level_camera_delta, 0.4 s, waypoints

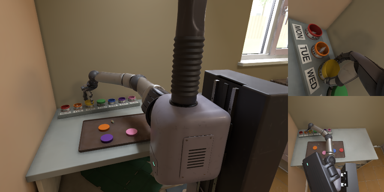R -361 398 973, 5 100 -1, -74 4 68, 52, tips 12 6 104, 20 70 105, 5 70 105, -8 36 47. Base. Camera 461, 0 35 94, 100 0 0

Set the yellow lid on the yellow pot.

R500508500500500500485t501512499i500495500m500493499r500500500 B500500500
